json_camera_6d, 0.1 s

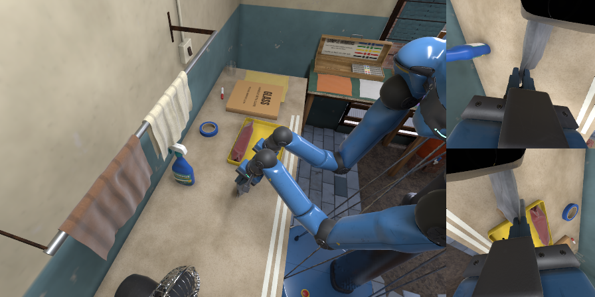R 144 50 1070, -34 43 83, -76 -65 2, 3. L 71 135 997, -34 43 83, 76 65 -2, 10. Base. Camera 1845, -1 -66 -75
{"right": {"position": [0.144, 0.050, 1.070], "rotation": [-0.547, 0.630, -0.550, -0.763, -0.646, 0.019], "gripper": 0.003}, "left": {"position": [0.071, 0.135, 0.997], "rotation": [0.549, -0.628, 0.551, 0.763, 0.646, -0.024], "gripper": 0.010}, "base": [0.000, 0.000, 0.000]}

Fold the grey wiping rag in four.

{"right": {"position": [0.148, 0.078, 1.055], "rotation": [-0.625, 0.584, -0.517, -0.722, -0.685, 0.099], "gripper": 0.003}, "left": {"position": [0.064, 0.156, 0.988], "rotation": [0.627, -0.581, 0.519, 0.719, 0.688, -0.098], "gripper": 0.006}, "base": [0.000, 0.000, 0.000]}
